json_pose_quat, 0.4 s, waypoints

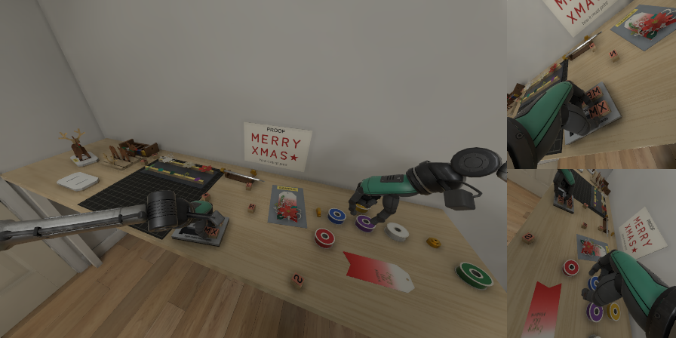R 424 -328 137, 1 0 -100, 70 71 0, 18, tips 15 24 124, 16 70 126, 6 44 74, -10 40 66, -22 39 60. L 492 99 35, 1 -2 -100, -97 24 -2, 10, tips 15 -30 124, 15 -66 126, 6 -45 63, -10 -43 56, -22 -42 51. Base. Head -5 26. Camera 145 -9 474, 84 -8 -54, -9 -100 1
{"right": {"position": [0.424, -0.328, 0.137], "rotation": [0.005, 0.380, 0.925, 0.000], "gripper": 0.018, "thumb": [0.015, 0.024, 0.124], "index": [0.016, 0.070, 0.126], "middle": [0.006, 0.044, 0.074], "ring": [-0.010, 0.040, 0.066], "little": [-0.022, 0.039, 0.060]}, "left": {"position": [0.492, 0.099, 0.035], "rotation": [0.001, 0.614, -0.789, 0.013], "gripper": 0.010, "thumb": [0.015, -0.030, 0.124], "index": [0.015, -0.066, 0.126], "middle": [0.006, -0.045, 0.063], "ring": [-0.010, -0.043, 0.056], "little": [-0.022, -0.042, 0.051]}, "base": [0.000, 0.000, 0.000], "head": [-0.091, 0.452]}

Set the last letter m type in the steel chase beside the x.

{"right": {"position": [0.423, -0.328, 0.138], "index": [0.015, 0.069, 0.126], "little": [-0.021, 0.039, 0.060]}, "left": {"position": [0.493, 0.097, 0.032], "rotation": [0.005, 0.615, -0.788, 0.007], "gripper": 0.000, "thumb": [0.016, -0.041, 0.121], "index": [0.017, -0.053, 0.122], "ring": [-0.010, -0.044, 0.056], "little": [-0.021, -0.041, 0.052]}}
